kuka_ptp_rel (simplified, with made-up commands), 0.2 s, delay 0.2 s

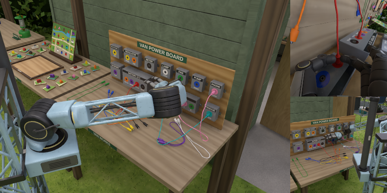R joints 25 76 66 94 -15 31 -93, 723 406 110, -10 81 -58, -29 53 80, 10, tips 0 -20 158, 30 95 176, 0 13 162, -30 95 176. Torso joints 533. Base. Camera 178 -888 985, 29 79 -54, 94 -34 1

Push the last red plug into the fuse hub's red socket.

PTP_REL {A1 3.34, A2 -1.38, A3 0.35, A4 5.33, A5 -0.13, A6 -1.88, A7 -0.02}
GRIP(23.0)
SET_thumb({thumb_x 0.0, thumb_y -1.2, thumb_z -1.0})
SET_index({index_x 0.0, index_y 18.2, index_z -10.1})
SET_middle({middle_x 0.0, middle_y 2.2, middle_z -1.2})
SET_ring({ring_x 0.0, ring_y 15.1, ring_z -8.1})
